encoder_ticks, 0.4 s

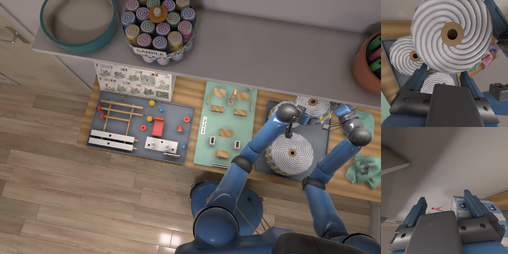R joints 12 30 116 34 -79 25, 688 -221 342, 88 37 -29, 9 -74 -67, 94. L joints -27 41 97 29 -104 20, 582 -151 251, 21 -63 -75, -44 -75 50, 82. Torso joints 672. Base. Camera 210 317 1312, 22 4 -98, 18 -98 0
2185,2393,3373,2434,1148,2337,94,1745,2518,3148,2372,866,2275,82,672,0,0,2048

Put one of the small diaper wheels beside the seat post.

2034,2433,3351,2343,1075,2294,94,1890,2412,3243,2574,945,2338,81,672,0,0,2048
